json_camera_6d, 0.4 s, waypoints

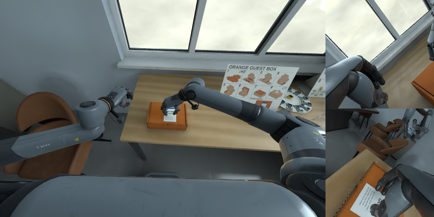R 45 26 642, 0 61 79, -100 -5 3, 30, tips 17 24 123, 26 70 125, 6 71 125, -15 70 121. L -176 -42 561, 11 19 98, -24 96 -16, 16, tips 17 -30 123, 25 -63 125, 6 -63 125, -13 -41 66. Base. Head 1 55. Camera 1434, 0 -58 -82
{"right": {"position": [0.045, 0.026, 0.642], "rotation": [-0.055, 0.793, -0.607, -0.999, -0.045, 0.030], "gripper": 0.030, "thumb": [0.017, 0.024, 0.123], "index": [0.026, 0.070, 0.125], "middle": [0.006, 0.071, 0.125], "ring": [-0.015, 0.070, 0.121]}, "left": {"position": [-0.176, -0.042, 0.561], "rotation": [0.965, 0.216, -0.150, -0.240, 0.957, -0.164], "gripper": 0.016, "thumb": [0.017, -0.030, 0.123], "index": [0.025, -0.063, 0.125], "middle": [0.006, -0.063, 0.125], "ring": [-0.013, -0.041, 0.066]}, "base": [0.000, 0.000, 0.000], "head": [0.024, 0.954]}

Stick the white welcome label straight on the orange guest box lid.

{"right": {"position": [0.044, 0.052, 0.645], "rotation": [-0.054, 0.792, -0.609, -0.999, -0.045, 0.030], "gripper": 0.030, "thumb": [0.017, 0.024, 0.124], "index": [0.026, 0.070, 0.125], "middle": [0.006, 0.070, 0.125], "ring": [-0.015, 0.070, 0.121]}, "left": {"position": [-0.176, -0.042, 0.561], "rotation": [0.965, 0.216, -0.150, -0.240, 0.957, -0.164], "gripper": 0.016, "thumb": [0.017, -0.030, 0.123], "index": [0.025, -0.063, 0.125], "middle": [0.006, -0.063, 0.125], "ring": [-0.013, -0.041, 0.066]}, "base": [0.000, 0.000, 0.000], "head": [0.025, 0.954]}
